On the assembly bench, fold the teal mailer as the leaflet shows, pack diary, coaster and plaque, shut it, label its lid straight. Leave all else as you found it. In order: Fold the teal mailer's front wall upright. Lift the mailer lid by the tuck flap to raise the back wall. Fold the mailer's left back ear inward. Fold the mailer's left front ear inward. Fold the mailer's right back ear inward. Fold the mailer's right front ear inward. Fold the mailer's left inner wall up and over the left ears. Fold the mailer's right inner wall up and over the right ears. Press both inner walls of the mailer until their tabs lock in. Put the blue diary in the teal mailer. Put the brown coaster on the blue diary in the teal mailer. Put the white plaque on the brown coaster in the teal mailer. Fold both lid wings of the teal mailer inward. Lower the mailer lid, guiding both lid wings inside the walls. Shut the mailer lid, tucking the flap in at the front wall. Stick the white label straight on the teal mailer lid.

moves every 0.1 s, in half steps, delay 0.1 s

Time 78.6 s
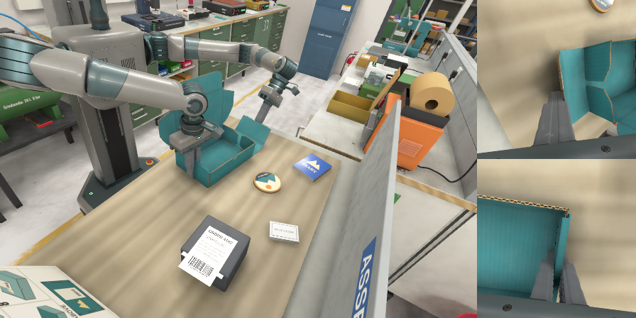C540 R479641394500600499437500422009e397556377 L529635458465583456449444435000e520592565

hold
L492496490498500502500
L487490483495500503500
L482480478
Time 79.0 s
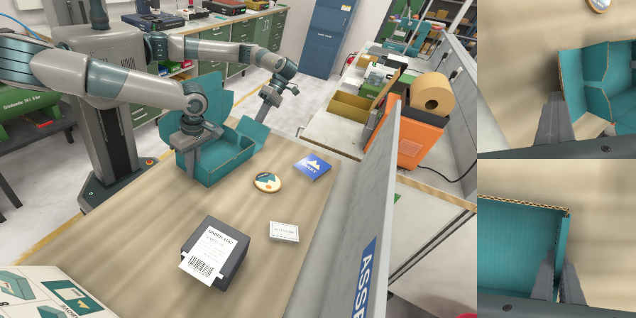C540 R479641394500600499437499422009e397556377 L529634457464582455449442436000e520592565

L481472476500500500500
L479464473505500495500
L477462471510500492515
L476466468512500490500e501458453
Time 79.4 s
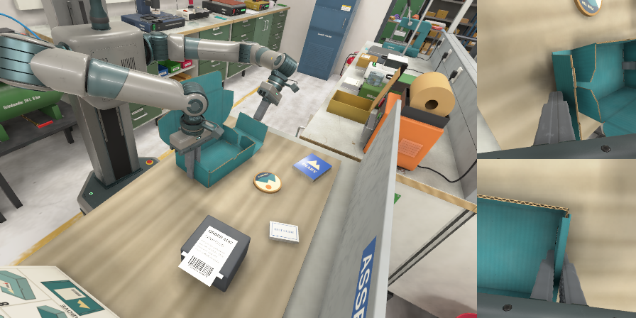C540 R479641394500600499437499422009e397556377 L527629455465582455449443436000e520591563

L474470466515500489527e498452451
Re508512502 L471476461519500486500e498450440
L470482459522500484517
L471488461519500486500
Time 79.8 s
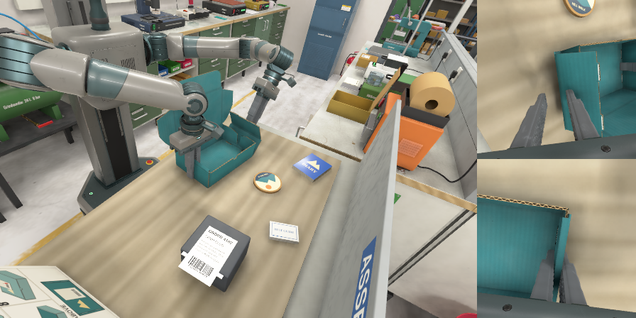C540 R479641394500600499437499422009e397556377 L523624450470587461446451432047e520584557

L476494468515500489505
L481498474510500490500
L481498474510500492505
L471504461510500492500
